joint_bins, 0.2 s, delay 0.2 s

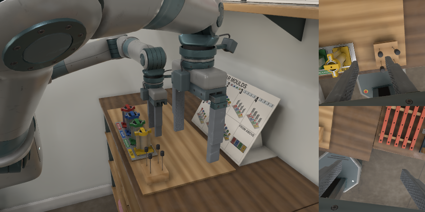R joints -15 132 28 117 -50 79 -142, 454 -363 341, 0 0 -100, 0 -100 0, 128. L joints 99 16 -88 107 99 -92 87, 511 -14 182, 0 1 -100, -9 -100 -1, 58. Torso joints 669. Base. Camera 187 -776 638, 38 83 -41, 91 -42 -2

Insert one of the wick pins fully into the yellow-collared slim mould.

128 128 128 128 128 128 128 255 127 127 127 128 127 129 129 116 128 128 128 128
